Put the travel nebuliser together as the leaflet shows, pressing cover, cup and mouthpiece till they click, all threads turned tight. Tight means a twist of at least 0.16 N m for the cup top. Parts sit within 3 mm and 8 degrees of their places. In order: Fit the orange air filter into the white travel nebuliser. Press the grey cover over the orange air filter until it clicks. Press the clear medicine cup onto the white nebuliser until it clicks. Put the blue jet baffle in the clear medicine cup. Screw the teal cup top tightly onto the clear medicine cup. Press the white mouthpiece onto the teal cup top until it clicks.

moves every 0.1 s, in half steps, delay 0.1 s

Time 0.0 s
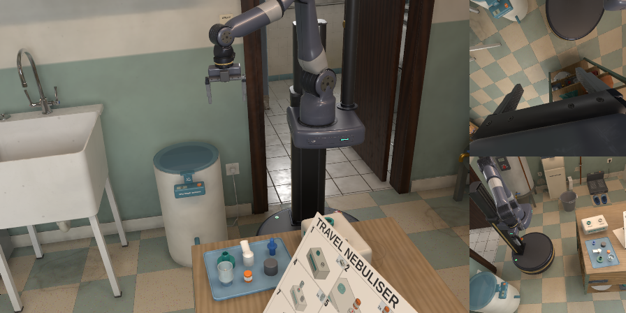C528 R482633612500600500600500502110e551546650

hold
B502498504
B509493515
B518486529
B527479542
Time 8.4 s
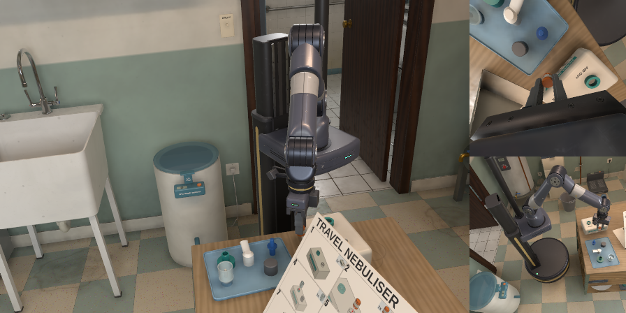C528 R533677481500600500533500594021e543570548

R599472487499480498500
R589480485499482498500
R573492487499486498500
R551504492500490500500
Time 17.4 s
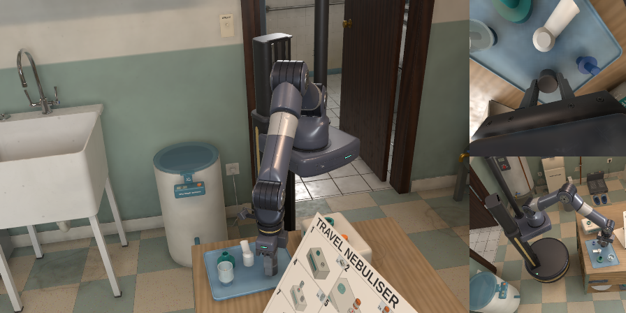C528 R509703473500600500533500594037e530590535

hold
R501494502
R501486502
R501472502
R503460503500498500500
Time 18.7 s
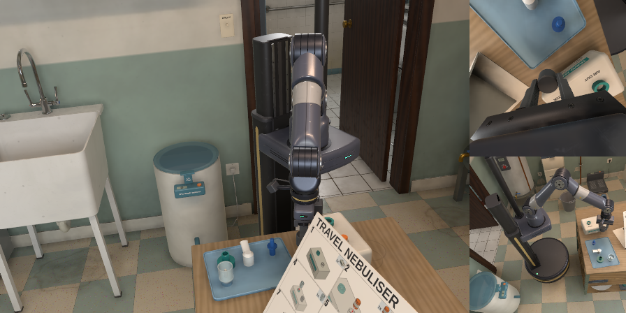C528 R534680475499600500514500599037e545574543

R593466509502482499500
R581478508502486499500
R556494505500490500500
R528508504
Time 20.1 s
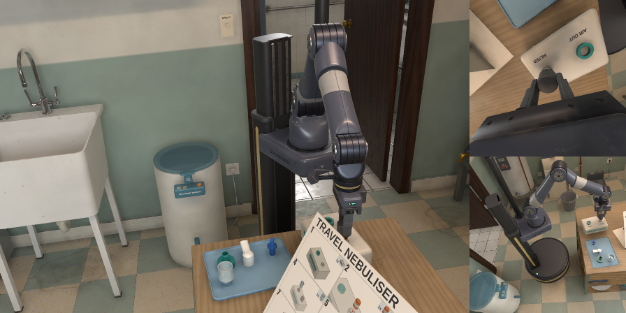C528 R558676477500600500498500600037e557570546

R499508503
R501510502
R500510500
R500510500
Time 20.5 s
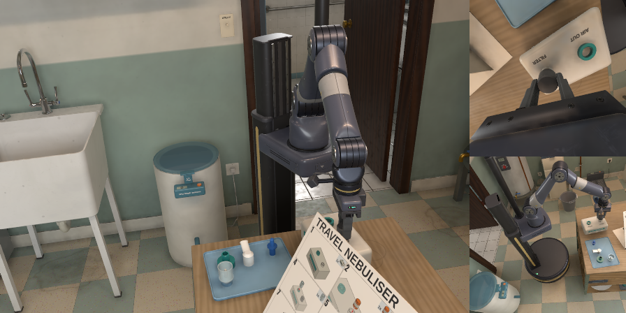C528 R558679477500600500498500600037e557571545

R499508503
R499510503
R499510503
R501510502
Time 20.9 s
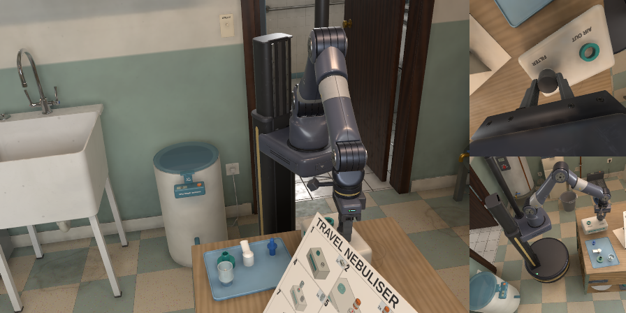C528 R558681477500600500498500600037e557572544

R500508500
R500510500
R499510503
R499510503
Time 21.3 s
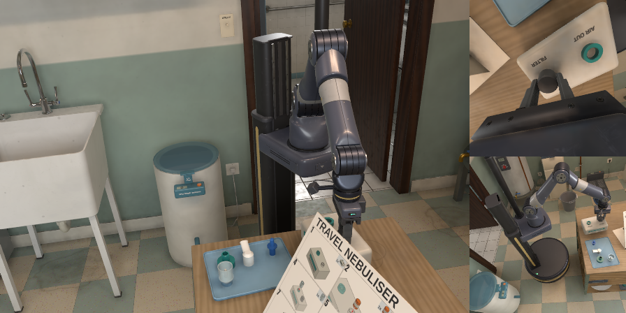C528 R558684476500600500498500600037e557574543

R499508503
R501510502
R501512502
R501516502
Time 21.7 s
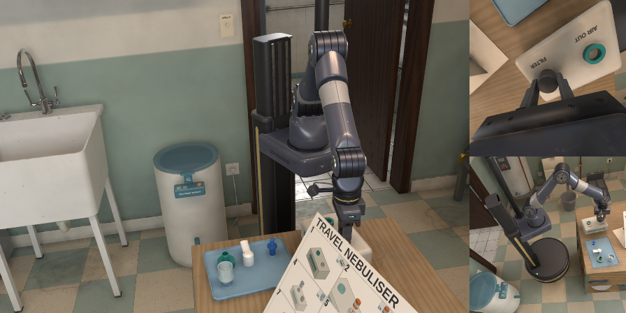C528 R558685477500600500498500600037e557574542

R501522502
R499526503
R499530503
R499534503
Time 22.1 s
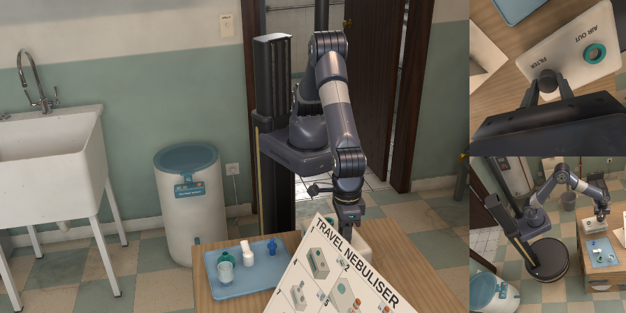C528 R558685477500600500498500600037e557574542

R499540503
R500502500
hold
hold
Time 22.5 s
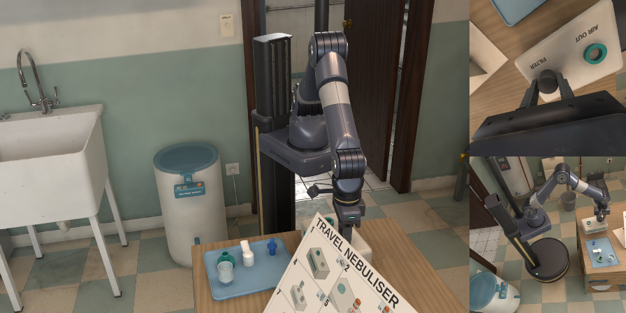C528 R558686477500600500499500600037e557575542

hold
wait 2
R498494501
R498492501
hold
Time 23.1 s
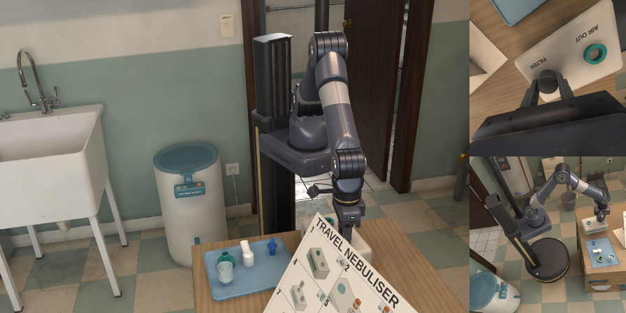C528 R558686477500600500498500600037e557575542

hold
R499498503
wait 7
R499498503500500500521
hold
hold
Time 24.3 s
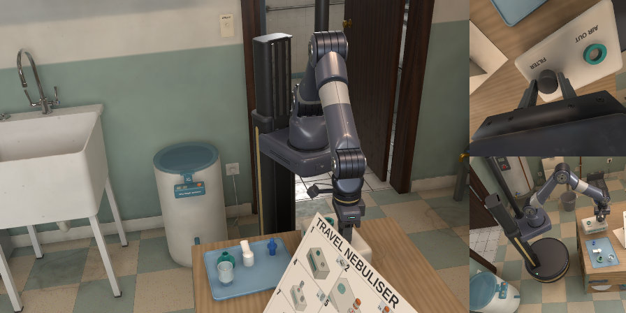C528 R558686477500600500498500600046e557574542

hold
R500496500
R500486500
R501474502
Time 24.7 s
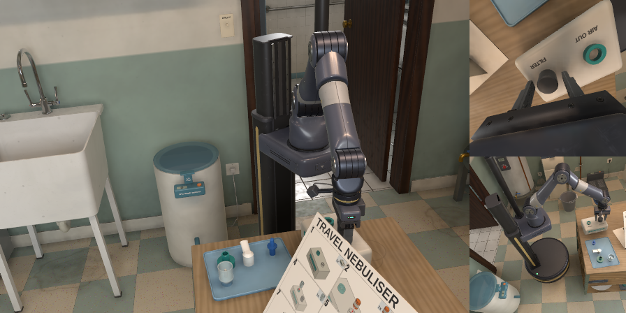C528 R558685476500600500498500600058e557574542

R499462503
R491458504
R464462506500504500500
R435468510502508499500
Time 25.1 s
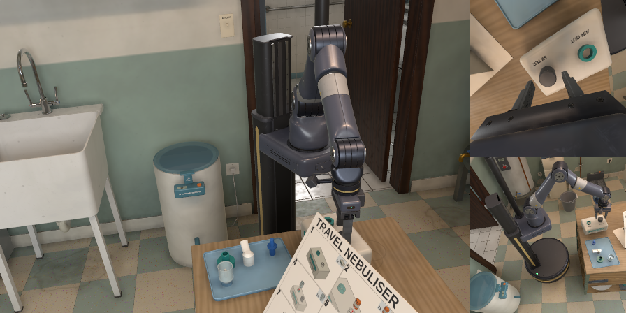C528 R556678477500600500499500600058e556571545

R412482512502510499500
R401496513500512500500
R397504512500512500500
R396508510500512500500
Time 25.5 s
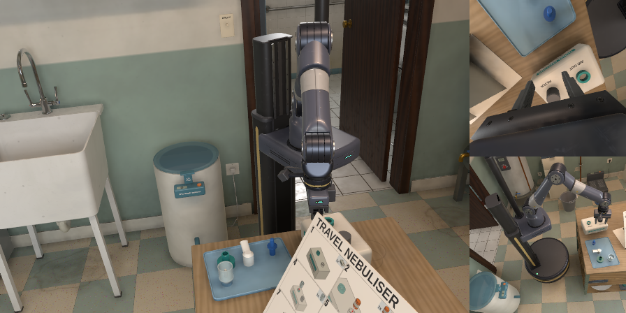C528 R537675479500600500507499600058e548569548

R397510501501514502500
R397508493499514503500
R398510484498514501500
R401510476500512500500
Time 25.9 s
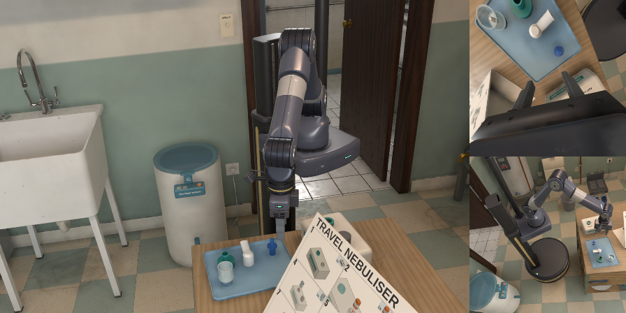C528 R514677479500600500517500599058e537572547

R404510466501512502500
R406510461501512502500
R407512458500512500500
R414514460498512501500
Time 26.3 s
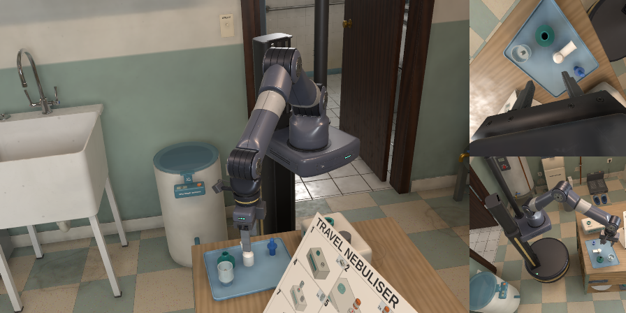C528 R493679472500600501526499597058e526583541

R430518466498510501500
R449522476498506501500
R471524486
R491518495
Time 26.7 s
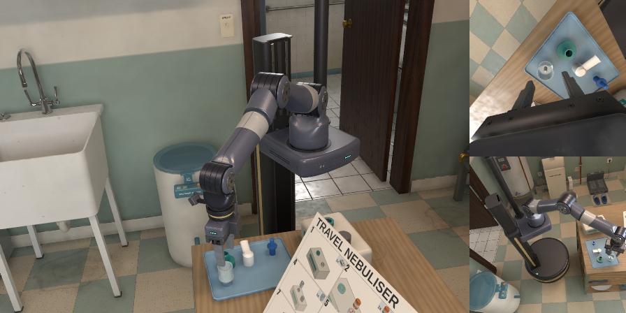C528 R479684465500600501532499595058e517598536

R500508500
hold
hold
hold
hold
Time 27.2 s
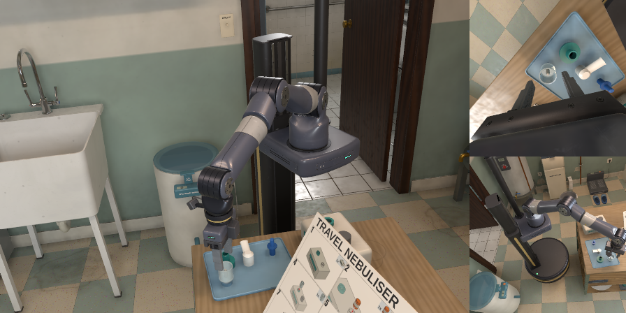C528 R478686464500600500532500595058e516601535

hold
hold
R503498501
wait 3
R503504501500502500500
R503512501
R503524501
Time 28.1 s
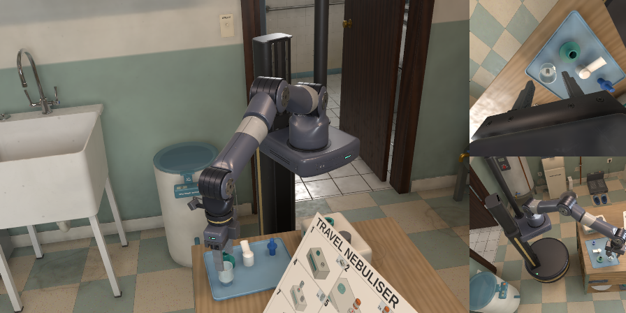C528 R479687464500600500533500595058e516601535

R503534501
R503540501
R501538502
R501528502
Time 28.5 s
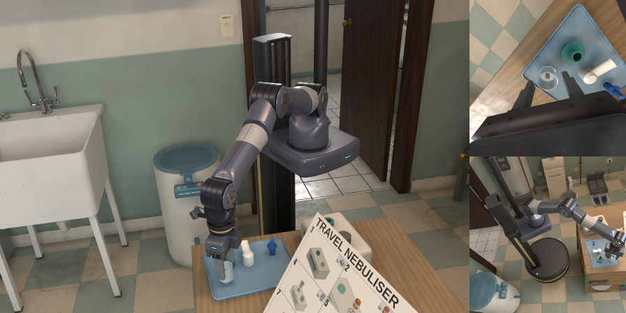C528 R479695464500600501533499595058e516605534

R501516502
hold
R501500502
hold
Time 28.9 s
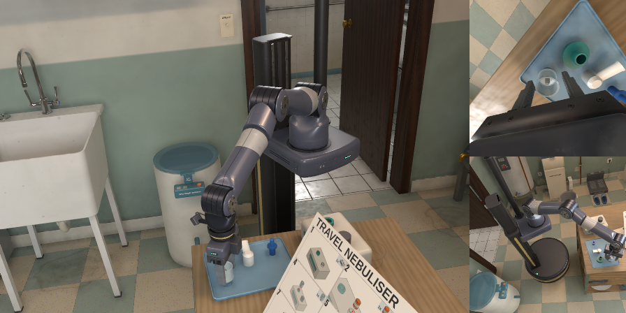C528 R479698464500600500533500595058e515607533

hold
R501498502500500500460
R501498502500500500460
R501498502500500500461
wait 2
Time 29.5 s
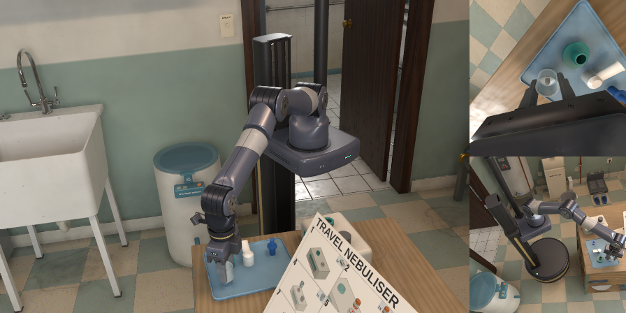C528 R479698464500600500533499595039e515607533

hold
R501494502
R501484502
R501474502
R503464503
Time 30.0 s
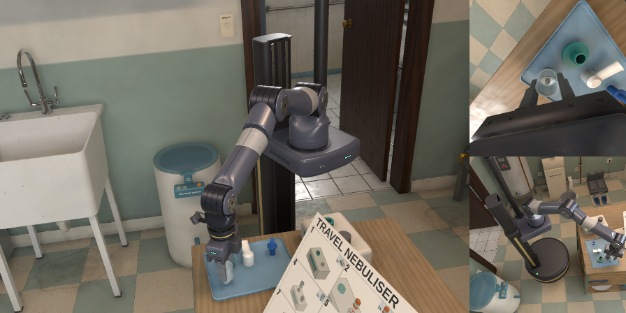C528 R479697464500600500533500595039e515607533

R517456510500496500500
R539452521500492500500
R562456531500488500500
R578460542500484500500
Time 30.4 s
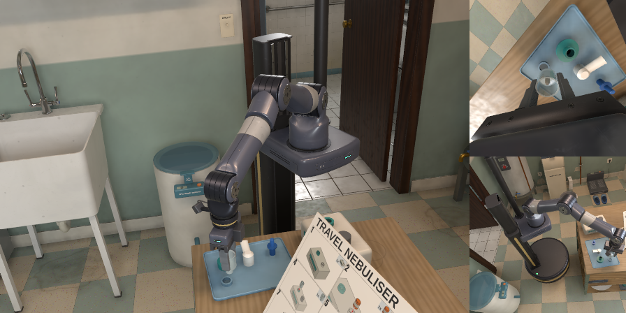C528 R483688466500600500530500595039e518598536

R586466547500482500500
R591470547500482500500
R590474545500480500500
R591476547500480500500
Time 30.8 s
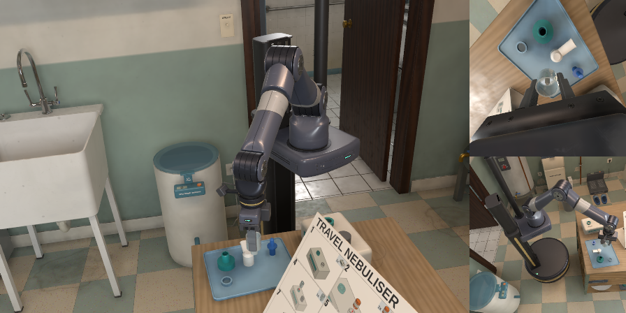C528 R501681475500600500518500598039e528580543

R591476547502480499500
R591476547502480499500
R591478547500480500500
R591478547500480500500
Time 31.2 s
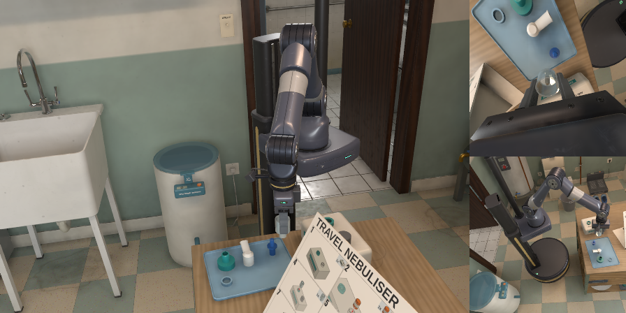C528 R521676485499600500502500600039e539568550

R590480545501480497500
R590482545501482497500
R582488542500486500500
R568496535500488500500
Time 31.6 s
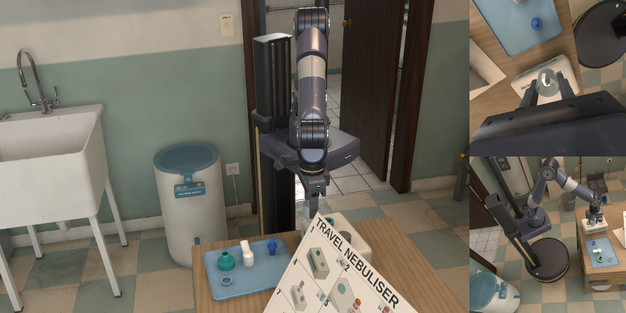C528 R541672494500600500487500599039e549560559

R545506525
R521514513502496499500
R506514504
hold
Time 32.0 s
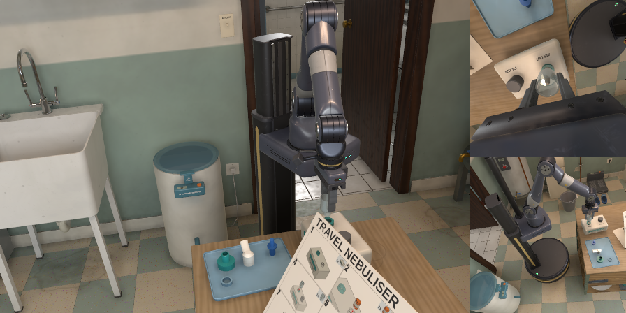C528 R551673500499600500481500598039e554558562

R500500500
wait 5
R498500501
hold
R498500501
hold
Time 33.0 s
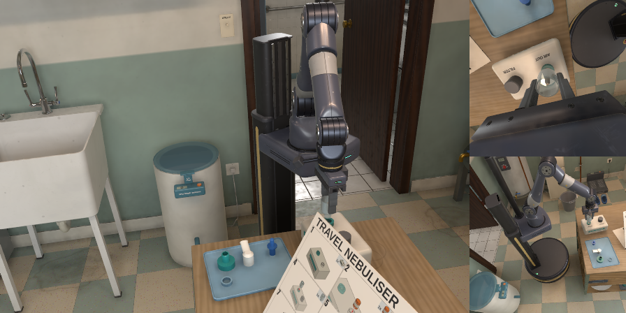C528 R551674500500600501481499598039e554558561

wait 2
R499502503
R499506503
R501508502
R501510502
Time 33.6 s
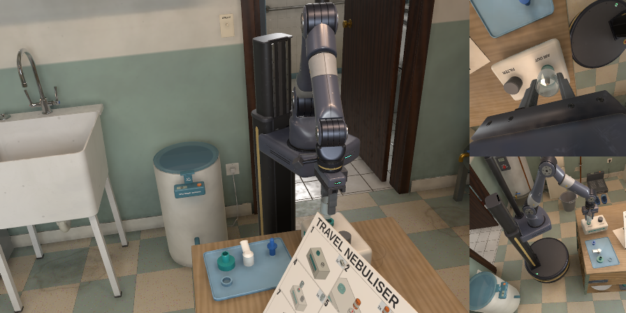C528 R551675500500600501481499598039e554559560

R501510502
R501508502
R501508502
R499510503
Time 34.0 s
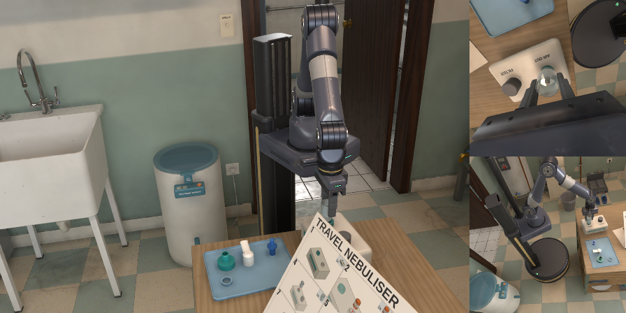C528 R552677500500600501481499598039e554560559

R499510503
R499508503
R498512501
R498516501500500500500
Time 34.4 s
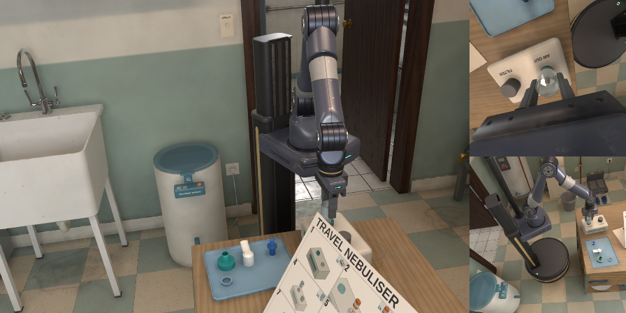C528 R552679500500600500481500598039e554560559

R498512501
R499510503
R499514503
R499518503
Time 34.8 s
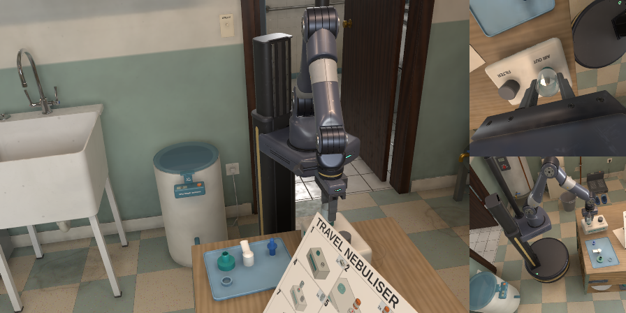C528 R552681500500600500481500598039e554561557

R499524503
R498526501
R498532501
R499500498
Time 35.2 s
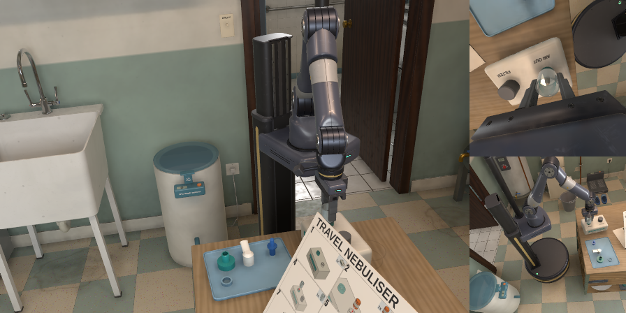C528 R552681500500600500481500598039e554561557

R498500501
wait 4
R498498501
R498496501
R498494501
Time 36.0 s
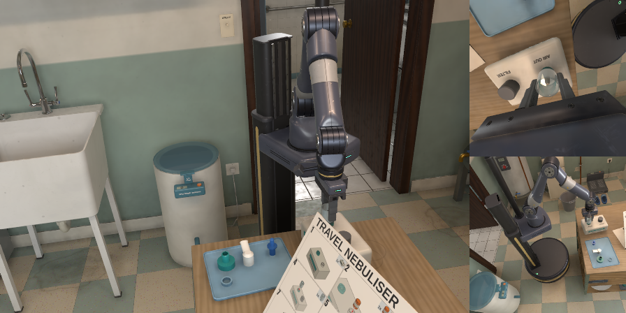C528 R552681500500600500481500598039e554561557

hold
hold
R499498503500500500500
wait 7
R499498503500500500512
hold
hold
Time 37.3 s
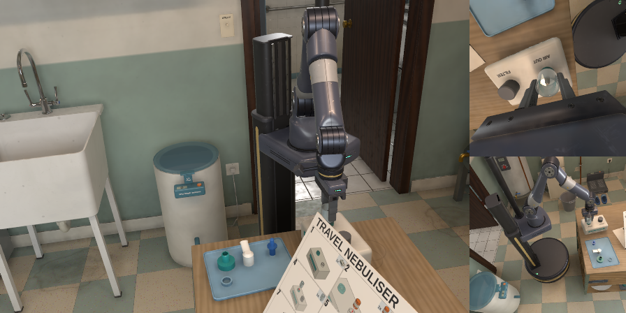C528 R552681500500600500481500598044e554561557

R500500500
R500498500
R500488500
R498476501
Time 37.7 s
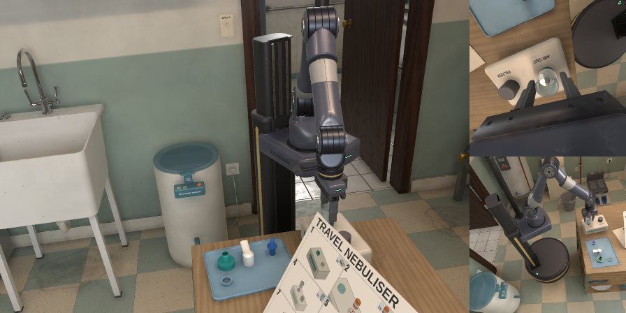C528 R552680500500600500481500598051e554561557

R498466501
R494462500
R475462497500502500500
R453470491500506500500
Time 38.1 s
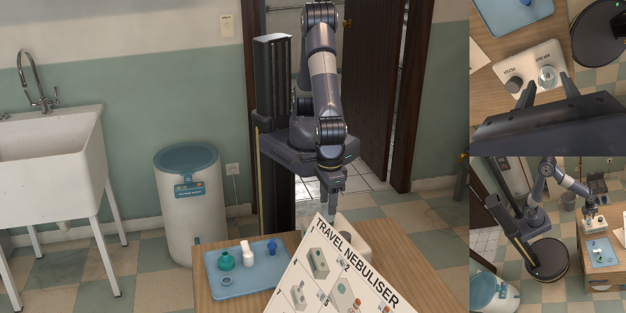C528 R551673500500600500481500598051e553558561

R429492484500508500500
R410516481500510500500
R404530481500512500500
R408534482500512500500
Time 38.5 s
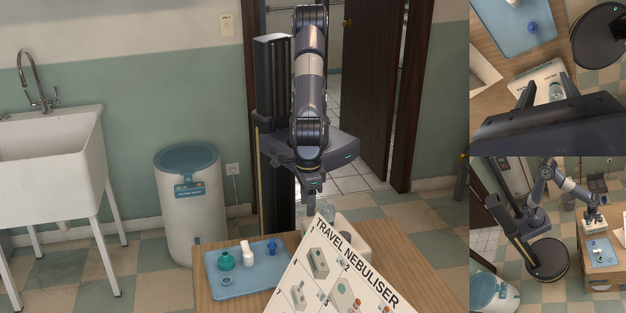C528 R534673496500600500488500599051e547559560

R410538481501512502500
R417538482499510503500
R434538486498508501500
R451536490
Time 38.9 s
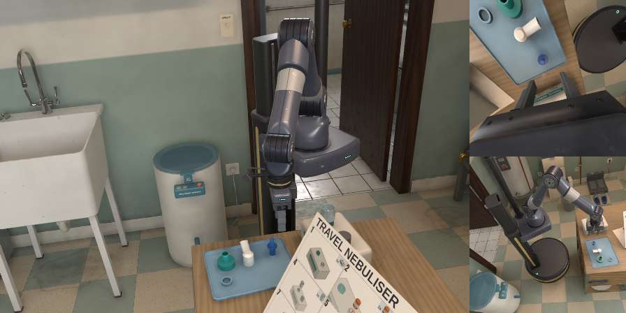C528 R515681492500600500496500600051e537566553

R474528495500502500500
R494518500
R500510500
hold
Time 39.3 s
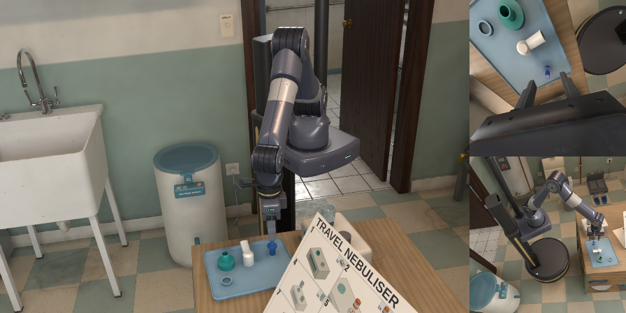C528 R511687491500600500498500600051e532571549

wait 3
R501498502
hold
R501498502
R503498501
hold
hold
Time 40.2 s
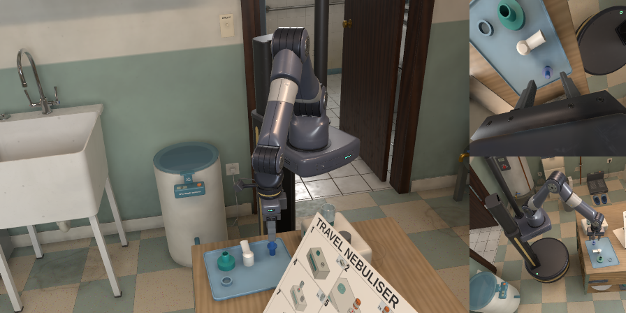C528 R511687491500600500498500600051e532571549

R501500502500502500480
R501502502
R503508501
R503518501
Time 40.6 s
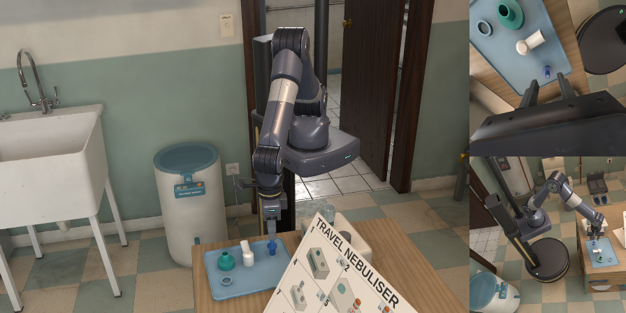C528 R511688491500600500498500600035e532572549

R503526501
R503528501
R501526502499500503500
R501520502
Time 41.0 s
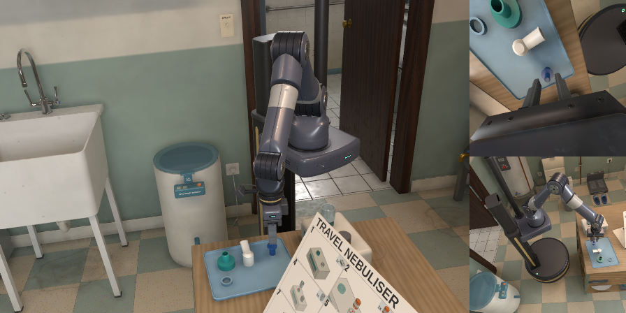C528 R511693491500600500498500600031e532574546

R501512502
hold
hold
hold
